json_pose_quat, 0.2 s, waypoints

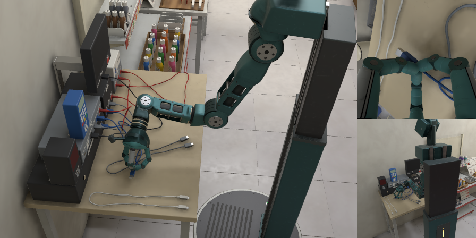R 461 241 38, -2 49 -87, 4 -87 -49, 0, tips 0 -6 133, 8 5 138, -8 5 138. Base. Camera 69 1140 1220, 18 -70 -69, -97 -26 1
{"arm": {"position": [0.461, 0.241, 0.038], "rotation": [0.251, -0.968, -0.021, 0.006], "gripper": 0.000, "thumb": [0.000, -0.006, 0.133], "index": [0.008, 0.005, 0.138], "middle": [-0.008, 0.005, 0.138]}, "base": [0.000, 0.000, 0.000]}

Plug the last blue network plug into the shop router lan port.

{"arm": {"position": [0.461, 0.203, 0.061], "rotation": [0.251, -0.968, 0.017, -0.004], "gripper": 0.015, "thumb": [0.000, 0.006, 0.123], "index": [-0.019, -0.010, 0.110], "middle": [0.018, -0.010, 0.111]}}
